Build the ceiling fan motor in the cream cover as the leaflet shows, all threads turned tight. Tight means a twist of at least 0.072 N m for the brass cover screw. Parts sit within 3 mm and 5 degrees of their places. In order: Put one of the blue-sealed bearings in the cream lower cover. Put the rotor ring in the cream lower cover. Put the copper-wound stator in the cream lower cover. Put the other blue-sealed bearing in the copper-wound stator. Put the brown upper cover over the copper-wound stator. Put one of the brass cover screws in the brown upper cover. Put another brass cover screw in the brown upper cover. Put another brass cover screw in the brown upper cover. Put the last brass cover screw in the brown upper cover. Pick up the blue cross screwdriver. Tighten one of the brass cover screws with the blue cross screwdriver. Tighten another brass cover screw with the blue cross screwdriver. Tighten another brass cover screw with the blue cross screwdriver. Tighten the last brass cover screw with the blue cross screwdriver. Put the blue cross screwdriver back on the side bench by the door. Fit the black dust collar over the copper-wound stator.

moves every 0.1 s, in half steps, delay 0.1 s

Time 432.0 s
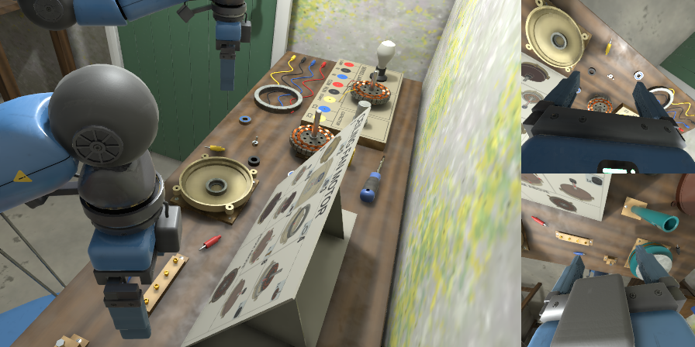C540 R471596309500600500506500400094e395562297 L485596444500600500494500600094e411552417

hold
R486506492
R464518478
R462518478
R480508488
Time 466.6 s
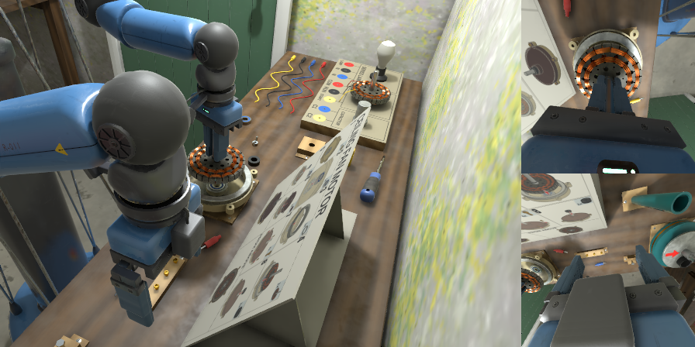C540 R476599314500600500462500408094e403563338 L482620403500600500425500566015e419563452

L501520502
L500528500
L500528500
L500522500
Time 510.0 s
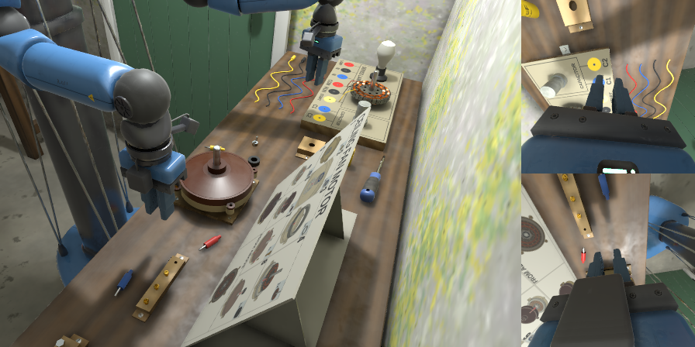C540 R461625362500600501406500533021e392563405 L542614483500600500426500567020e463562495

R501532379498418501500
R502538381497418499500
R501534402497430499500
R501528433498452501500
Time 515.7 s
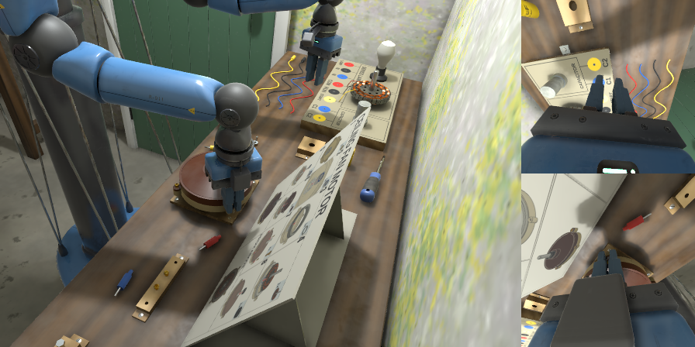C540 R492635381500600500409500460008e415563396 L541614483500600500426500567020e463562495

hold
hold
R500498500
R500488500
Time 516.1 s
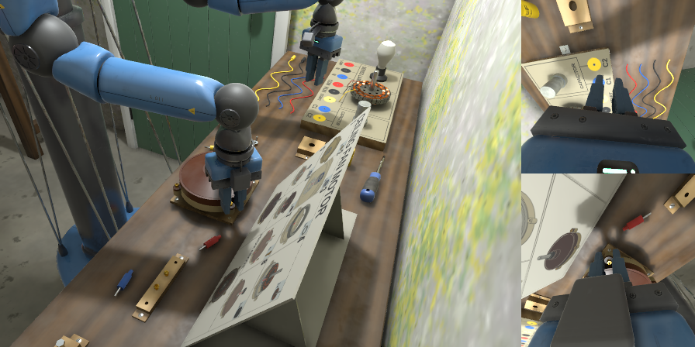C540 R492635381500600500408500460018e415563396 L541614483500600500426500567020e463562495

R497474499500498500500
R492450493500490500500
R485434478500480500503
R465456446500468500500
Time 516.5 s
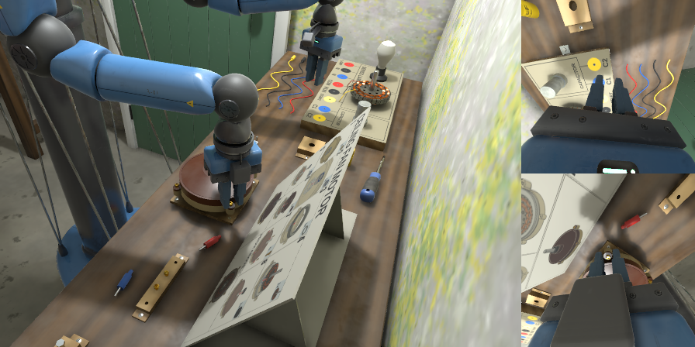C540 R491629380500600500410500457018e413563396 L542614483500600500426500567020e463562495

R442492417498456501500
R432518402498450501500
R432530402500450500500
R435538407500454500500
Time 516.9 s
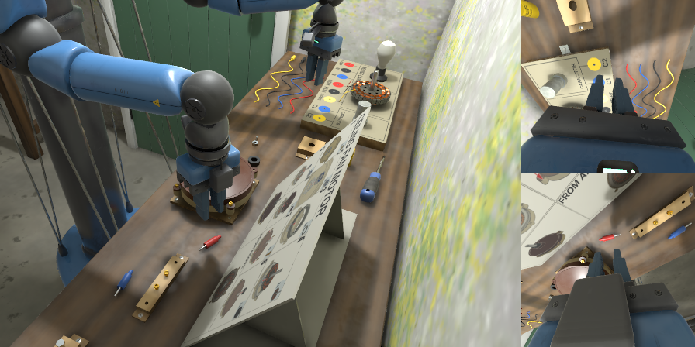C540 R481625364500600500426500432021e407564396 L541614483500600500426500567020e463562495

R442540417498456501500
R457536439496466502500
R474526461498478501500
R487514482
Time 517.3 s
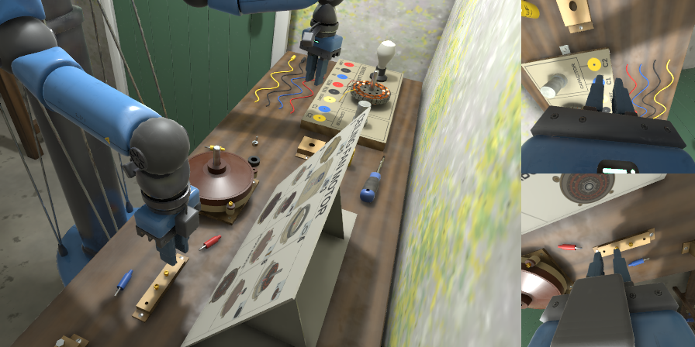C540 R469633347500600500451501413021e406564396 L541614483500600500426500567020e463562495

hold
R500500500498500501500
R500500500
R500502500
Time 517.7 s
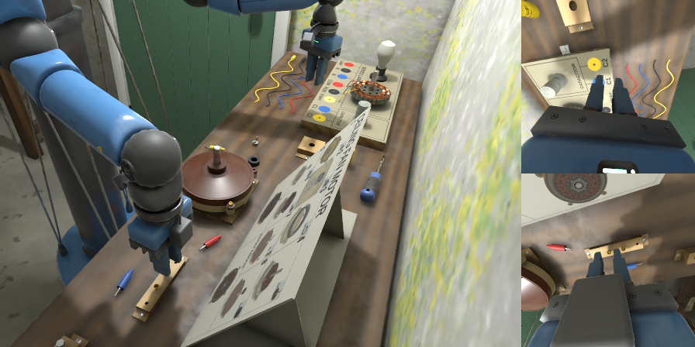C540 R467635345500600500455500411021e406564395 L541614483500600500426500567020e463562495

R500516500
R499532498
R501534497500498500500
R502528499
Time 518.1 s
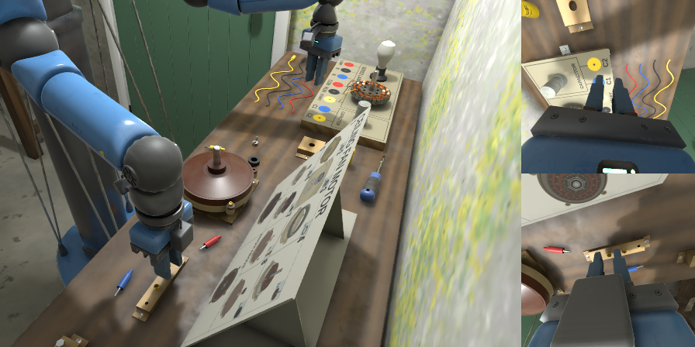C540 R467639345500600500455500411021e407564395 L541614483500600500426500567020e463562495

R500514500
R498504501
hold
R498500501500500500479
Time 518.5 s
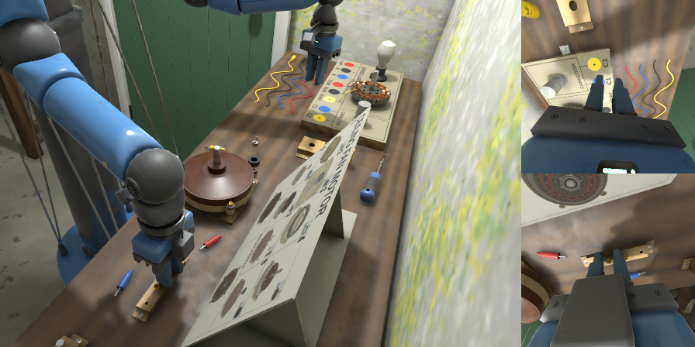C540 R467642345500600500456500410021e408564394 L542614483500600500426500567020e463562495

hold
hold
hold
hold
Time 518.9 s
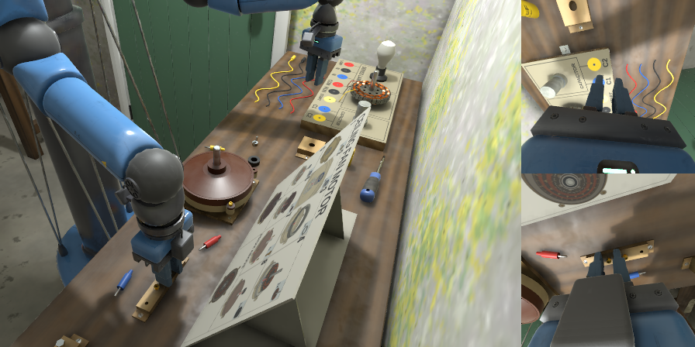C540 R467643345500600500456500410012e408564394 L541614483500600500426500567020e463562495

hold
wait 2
R500490500
R503476505
R514458524500490500500
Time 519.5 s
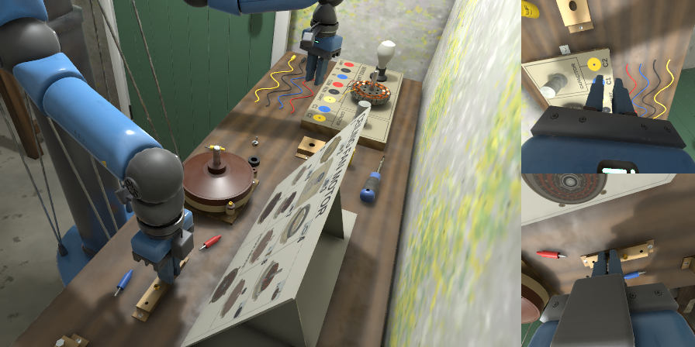C540 R467642345500600500456500410008e408564394 L541614483500600500426500567020e463562495

R529446550500478500500
R545450578500470500500
R557462599500464500500
R563470605502462499500
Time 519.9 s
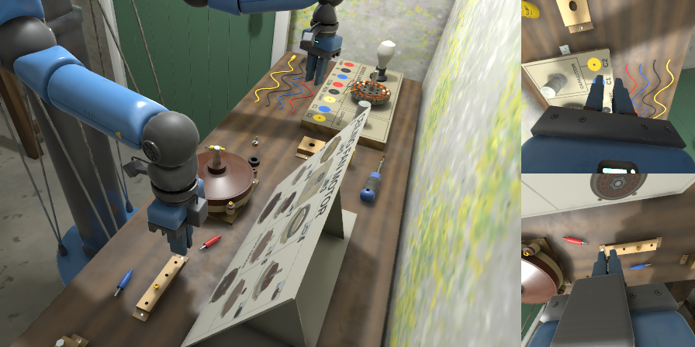C540 R473632355500600499469499405008e405564397 L541614483500600500426500567020e463562495

R564472607503462501500
R563472610503462501500
R563474610502462499500
R563476610502462499500
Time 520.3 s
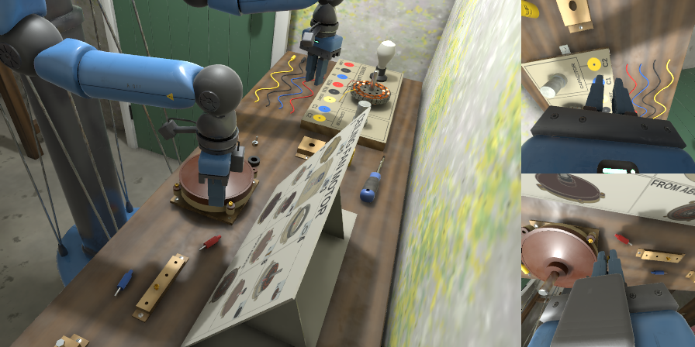C540 R487625379499600499497499400008e409564397 L541614483500600500426500567020e463562495

R560482609502462499500
R554504605502462499500
R546526598502464499500
R533532571502472499500
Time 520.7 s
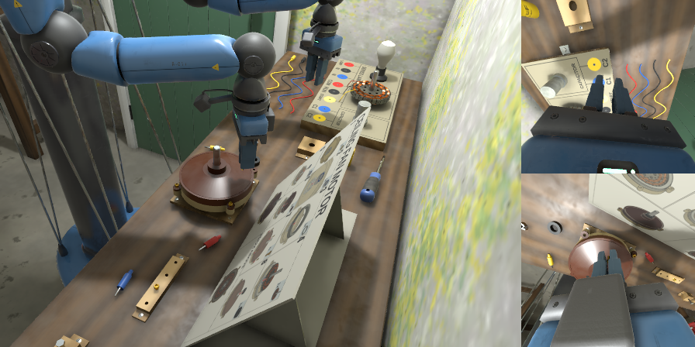C540 R499622402500600499526499403008e420562399 L541614483500600500426500567020e463562495

R520528541500482500500
R510516520
R503504505502498499500
hold
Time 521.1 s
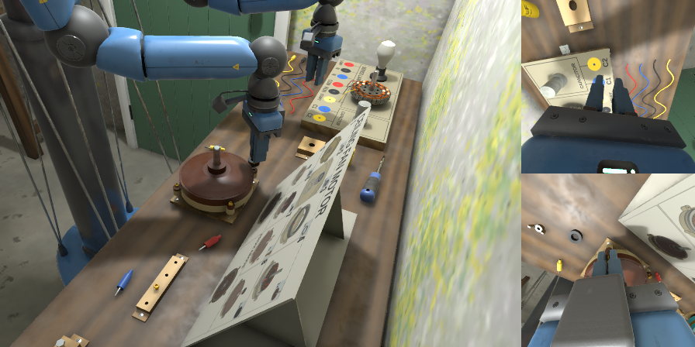C540 R505628413500600499540499408008e426561402 L542614483500600500426500567020e463562495

hold
R500500500
hold
hold
R502500499
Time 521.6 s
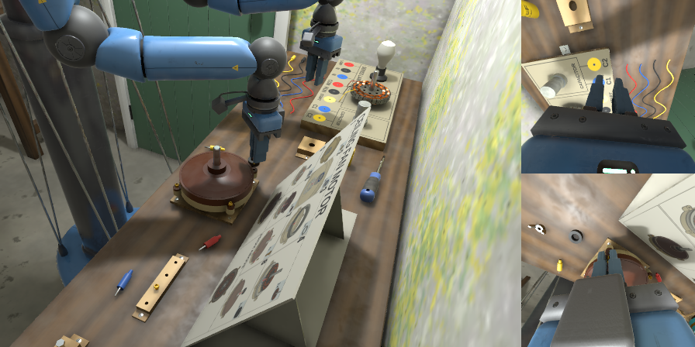C540 R504628413500600500540500408008e426561401 L541614483500600500426500567020e463562495

hold
hold
hold
R500506500
R498512501
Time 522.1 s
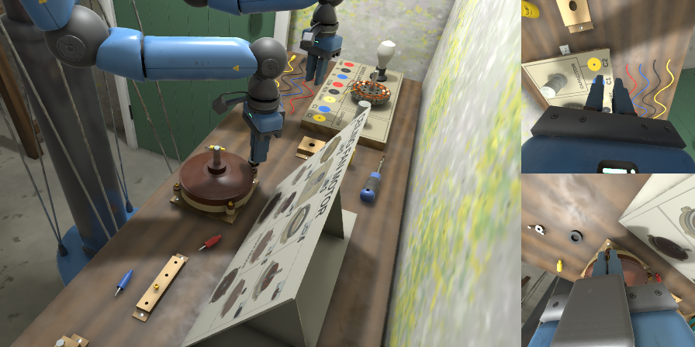C540 R505628413500600500540500408008e426561401 L541614483500600500426500567020e463562495

R499518498
R499520498
R500518500
R498516501
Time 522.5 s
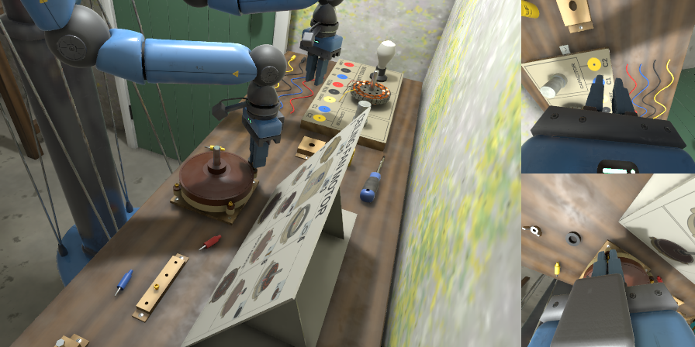C540 R505632413500600500540500408008e426561401 L541614483500600500426500567020e463562495

R500512500
R500508500
R500504500
hold
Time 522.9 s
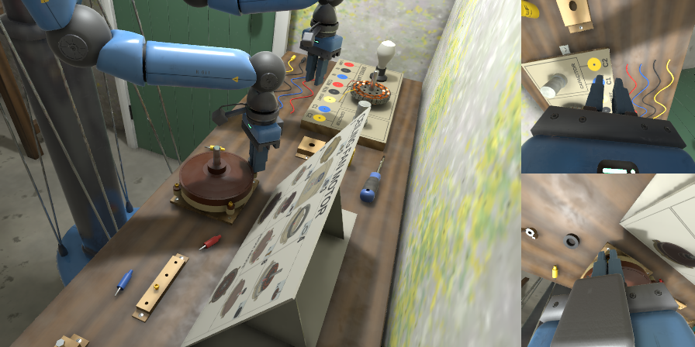C540 R504635413500600500540500408008e427561402 L541614483500600500426500567020e463562495

hold
R500500500500500500510
hold
hold
hold
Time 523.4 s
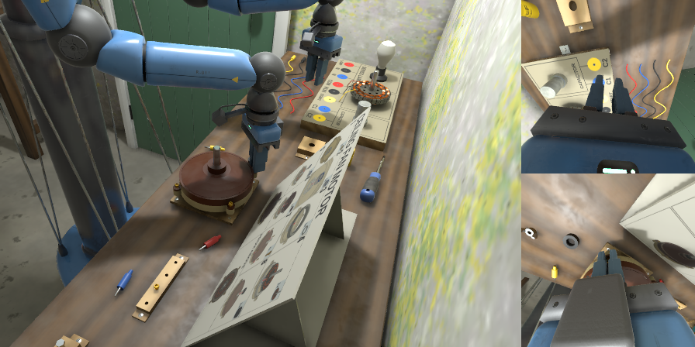C540 R504635413500600500540500408009e427561402 L541614483500600500426500567020e463562495

hold
hold
R500494500
R500482500
R496462495500502500500
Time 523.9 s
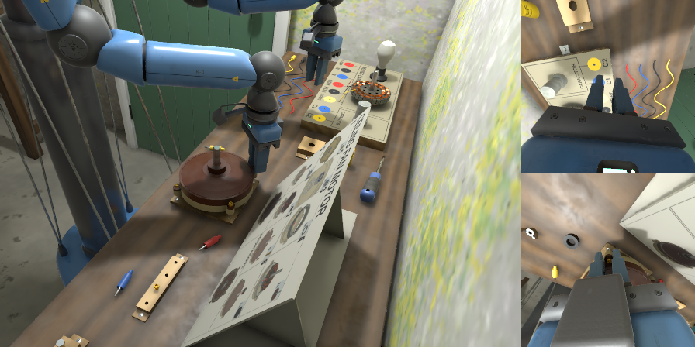C540 R505634413500600500540500408018e427561402 L541614483500600500426500567020e463562495

R491440487500506500503
R478442460500512500500
R460464424500518500500
R446486399501524502500
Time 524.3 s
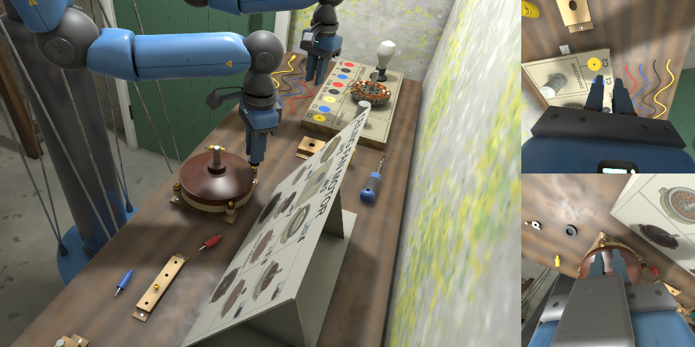C540 R501623406500600500534500406021e423562400 L542614483500600500426500567020e463562495

R441500393501526502500
R441510393498524501500
R443514392498524501500
R443518392498524501500
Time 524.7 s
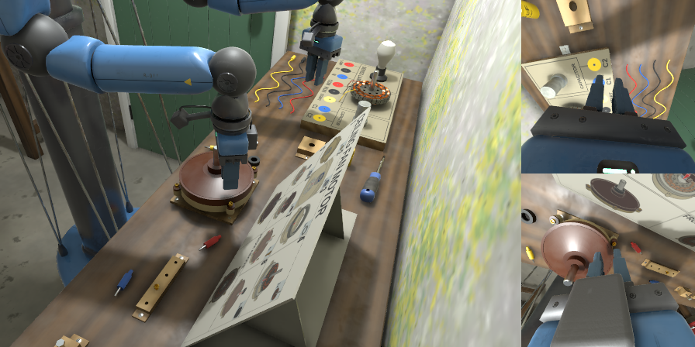C540 R489623383500600501516501401021e411564397 L541614483500600500426500567020e463562495

R443520392498524501500
R443522392498524501500
R441524393498524501500
R443526397498524501500
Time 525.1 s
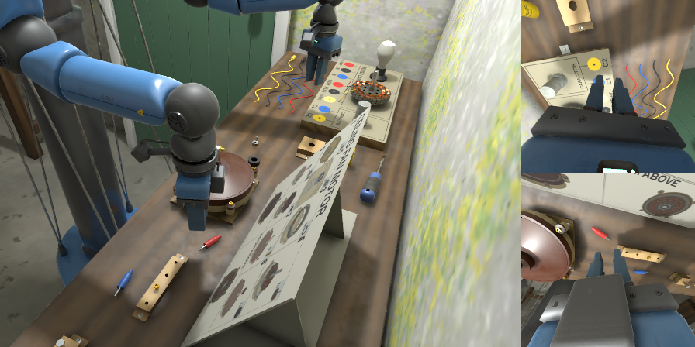C540 R476627360500600501498501400021e406564397 L541614483500600500426500567020e463562495

R447530401498522501500
R458530418498518501500
R471524445498514501500
R484514468498508501500
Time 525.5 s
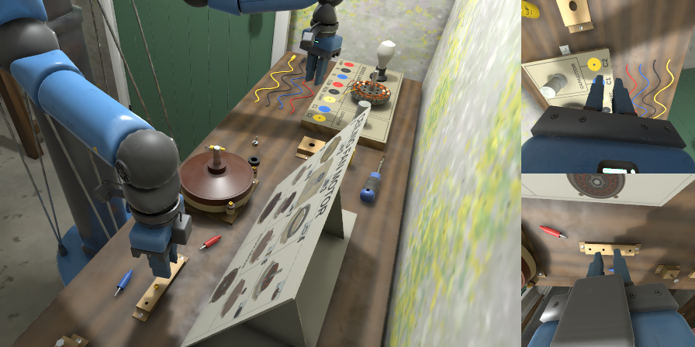C540 R466633341500600501483501402021e407564394 L541614483500600500426500567020e463562495

R492506488
hold
R500500500
hold
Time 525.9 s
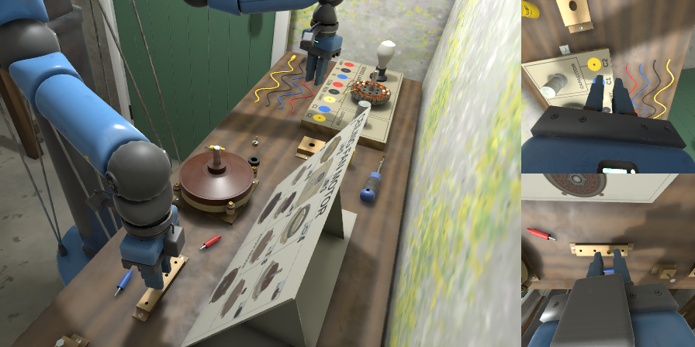C540 R464635338500600500480500402021e408564393 L541614483500600500426500567020e463562495

R500510500
R500526500
R502534499499502498500
R502532499
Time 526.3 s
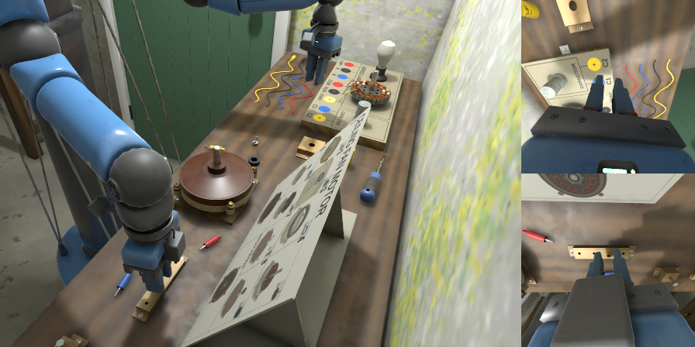C540 R465639338500600500480500402021e409564393 L541614483500600500426500567020e463562495

R500522500
hold
hold
R498500501500500500479
hold
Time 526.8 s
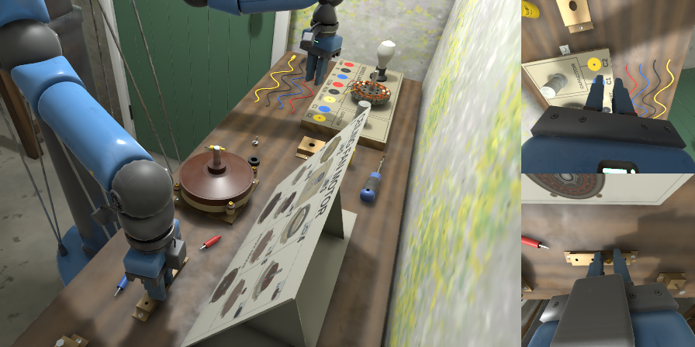C540 R465642338500600500479500402021e409563392 L541614483500600500426500567020e463562495

hold
hold
hold
hold
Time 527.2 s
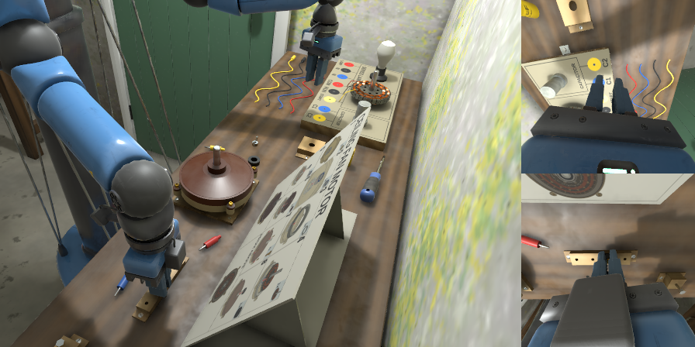C540 R465643338500600500479500402008e409563392 L541614483500600500426500567020e463562495

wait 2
R500490500
R500476504500496500500
R501460524500480500500
R504450549498460501500
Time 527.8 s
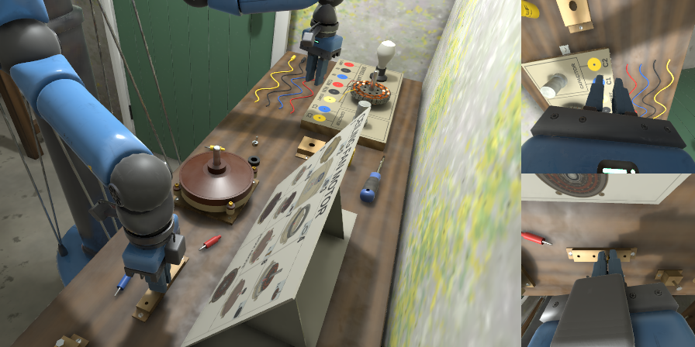C540 R465639339500600500483500402008e408564393 L541614483500600500426500567020e463562495

R505456578500442500500
R506466598501432502500
R505472606501428502500
R506474608502428499500
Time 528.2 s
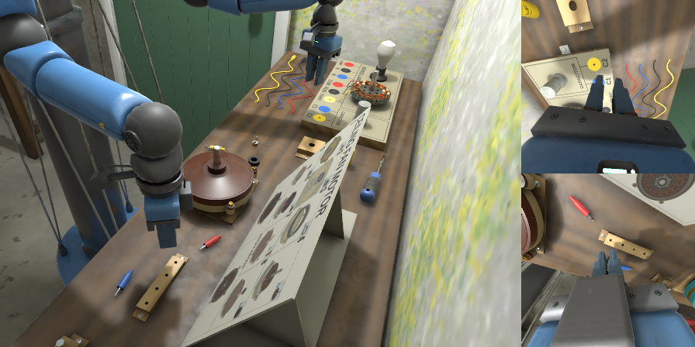C540 R466630357500600499527499404008e401564400 L541614483500600500426500567020e463562495

R506476608502428499500
R506478608503428501500
R506478608503428501500
R508478607502428499500
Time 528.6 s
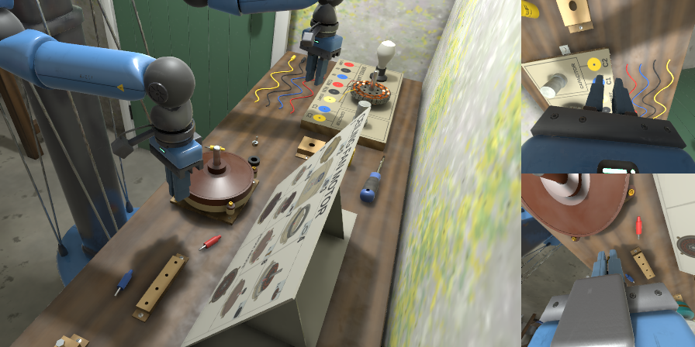C540 R467624381500600499573500432008e391563402 L541614483500600500426500567020e463562495

R507478610500428500500
R509480609501428502500
R513486607503428501500
R514498605503428501500
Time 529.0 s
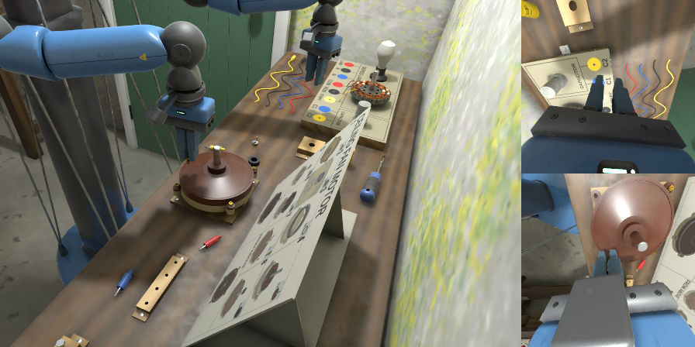C540 R469620404500600499598500480008e389563397 L541614483500600500426500567020e463562495

R515522590503430501500
R517542572502434499500
R514542551502450499500
R508530534500468500500
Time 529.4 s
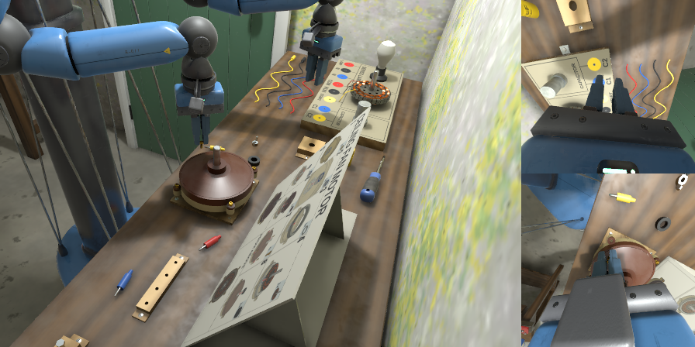C540 R472625422500600499595500530008e396564396 L542614483500600500426500567020e463562495

R504516518500484500500
hold
hold
hold
hold
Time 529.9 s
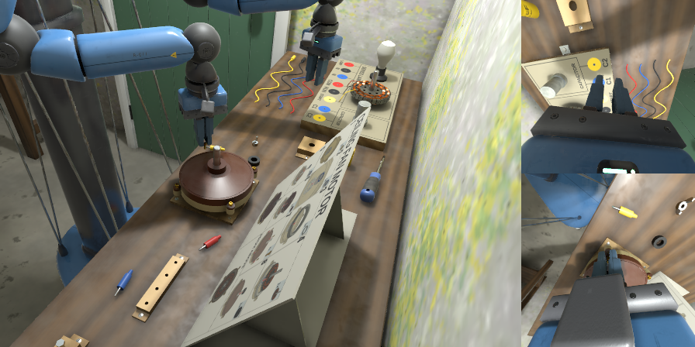C540 R473628425500600499592500540008e399564396 L541614483500600500426500567020e463562495

R500504500502500499500
R498512501
R497518499
R497520499
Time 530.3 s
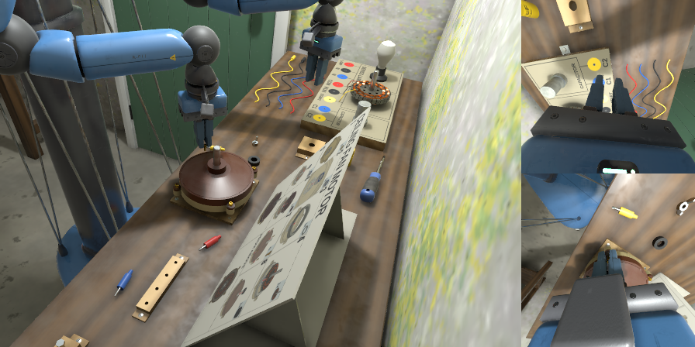C540 R473630425500600500592500540008e399564396 L541614483500600500426500567020e463562495

R500518500
R501516502
R500512500
R500508500
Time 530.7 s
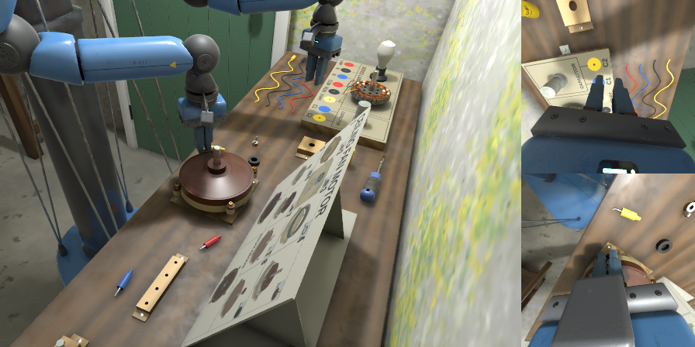C540 R473634425500600500592500540008e399564396 L541614483500600500426500567020e463562495

hold
hold
R500500500501500502510
hold
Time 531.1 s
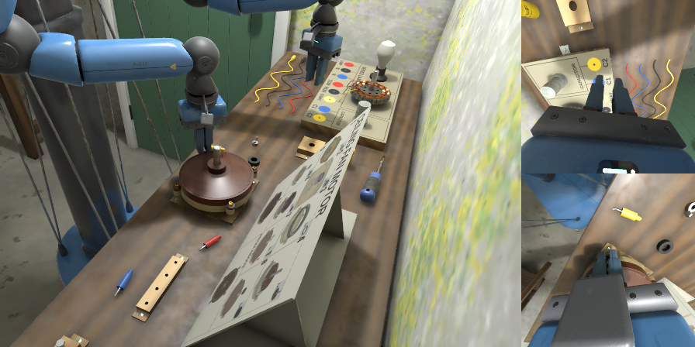C540 R473635425500600500592500540008e399564396 L541614483500600500426500567020e463562495

hold
hold
hold
hold
R500496500 L497498504
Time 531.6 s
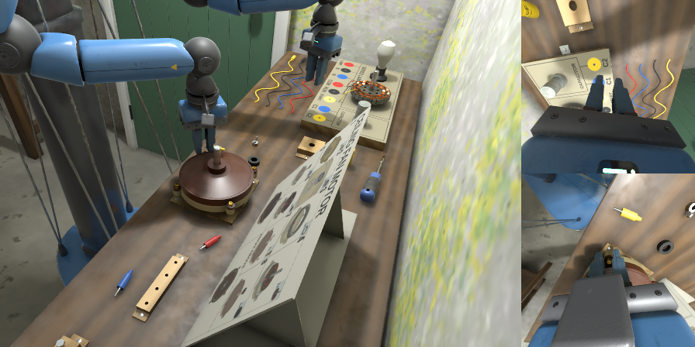C540 R473635425500600500592500540018e399564397 L541614483500600500426500567020e463562495

R500488500 L490490525
R498478501 L482484545
R498462501 L485490534
R500448500 L495496512
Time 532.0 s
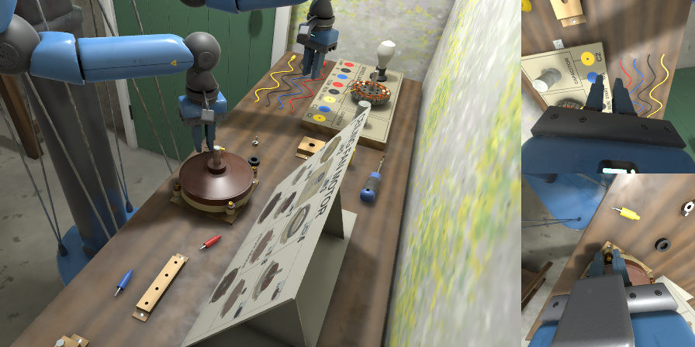C540 R473631425500600501592500540018e399564396 L539612489500600500426500567020e460563496

R500450500
R499464498500500500500
R499482498
R500494500
